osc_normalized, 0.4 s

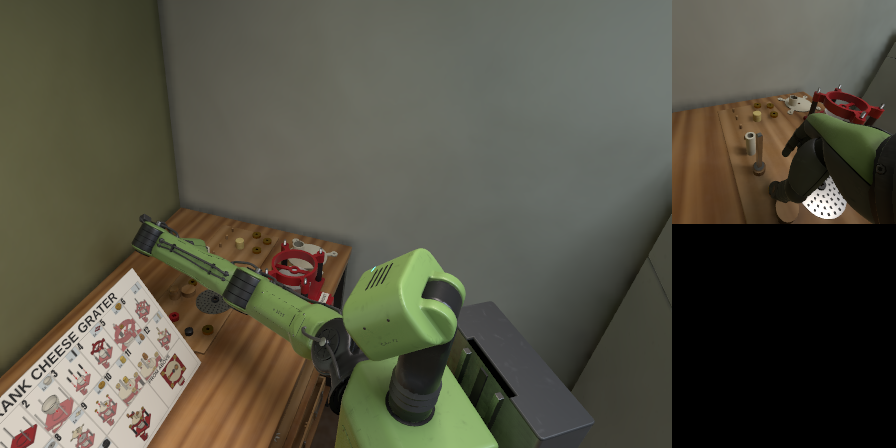R 295 -786 963, 5 -42 -91, -99 -13 0, 26, tips 15 19 124, 15 75 125, 6 44 74, -10 40 66. Base. Camera 330 342 1849, -32 -77 -56, -94 33 9

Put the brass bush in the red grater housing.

[0.001, -0.005, -0.227, 0.000, 0.000, 0.000, 0.46, 0.000, 0.000, 0.000, 0.000, 0.000, 0.000, 0.000, 0.000, 0.000, 0.000, 0.000, 0.000, 0.000, 0.000, 0.000]
